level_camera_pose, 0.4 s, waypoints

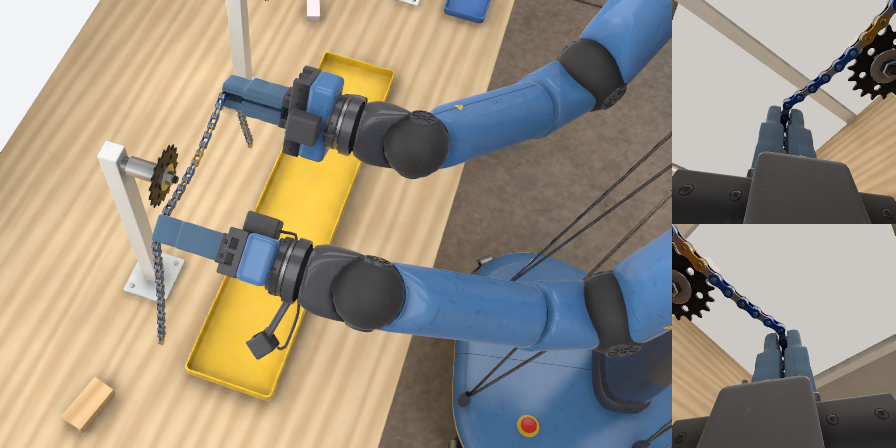R -83 763 594, -95 0 31, 13 -90 42, 8. L -142 764 407, -95 0 31, 13 90 41, 8. Camera 1157, 4 88 48, 100 -5 0
R479691398405500531513410542008 L464691352405500531513590541008

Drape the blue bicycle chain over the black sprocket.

R479691398405500531513410542000 L464691352405500530513590542000
